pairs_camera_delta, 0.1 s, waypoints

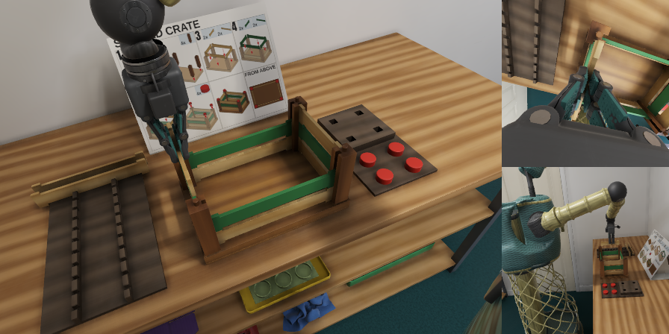R -132 -38 558, 9 70 71, 92 -33 21, 6. Base. Camera 1361, -9 -70 -71

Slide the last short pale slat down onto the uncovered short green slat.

position x=+1 y=+11 z=+11 rotation rx=-0.1 ry=+0.0 rz=+0.1 grip=-6 | base forward=+0 left=+0 turn_left=+0.0
